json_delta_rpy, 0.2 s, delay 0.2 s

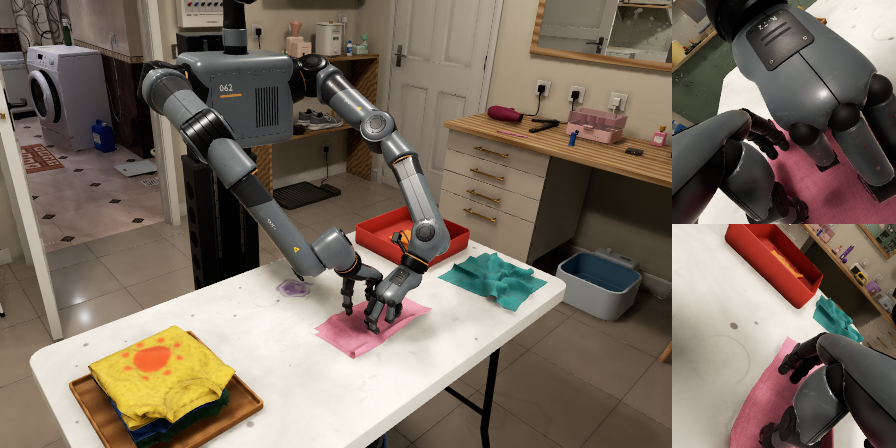R 564 67 29, 6 2 -100, -15 99 1, 62, tips 17 7 123, 27 86 125, 6 86 125, -13 40 66. L 647 73 29, -3 -1 -100, -16 99 0, 61, tips 17 -8 124, 27 -86 125, 6 -86 124, -13 -40 67. Base. Camera 1367 -593 735, -73 53 -43, 57 82 4

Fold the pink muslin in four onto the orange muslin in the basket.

{"right": {"position": {"x": -0.5, "y": 0.6, "z": -0.1}}, "left": {"position": {"x": -0.8, "y": 0.8, "z": -1.0}}}
